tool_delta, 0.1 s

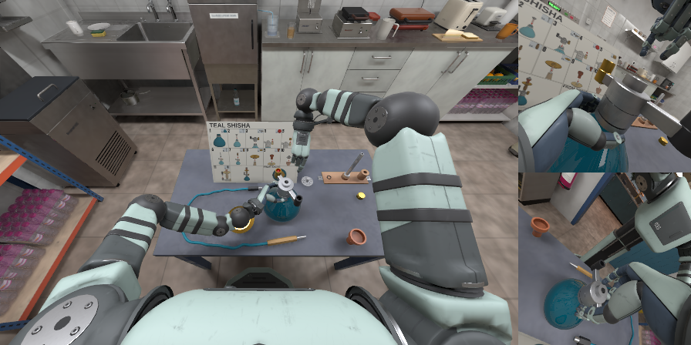R 141 478 373, 0 100 0, -18 0 -98, 32, tips 12 9 104, 13 70 105, 6 36 63, -8 34 55. L 97 613 326, 97 22 9, 9 -1 -100, 51, tips 13 -11 105, 18 -71 105, 4 -77 106, -10 -86 102. Base. Head 0 55. Camera 1459, 0 82 57, 100 0 0

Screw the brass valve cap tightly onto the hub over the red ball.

R518497508500500519499t500500500i500500500m500500500r500500500 L500503500500500501485t495473494i501516499m500510499r500504501 B500500500
